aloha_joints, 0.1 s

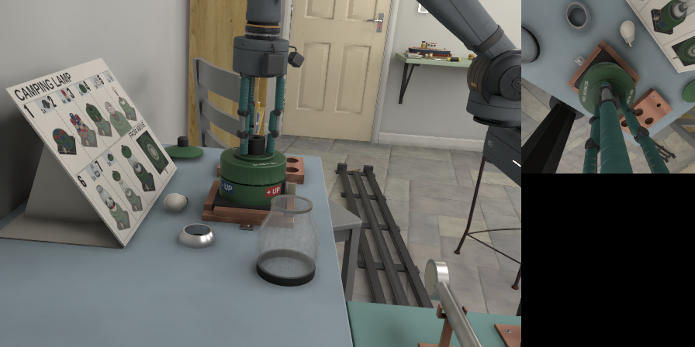R joints -27 28 39 75 -22 77 -108, 637 60 131, 1 -1 -100, 100 -9 1, 47. Torso joints 758. Camera 590 985 406, 3 -94 -34, -100 -6 7
[-0.469, 0.489, 0.687, 1.312, -0.384, 1.342, -1.876, 0.37, 0.758]

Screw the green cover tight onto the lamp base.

[-0.429, 0.436, 0.680, 1.326, -0.386, 1.340, -2.325, 0.37, 0.758]
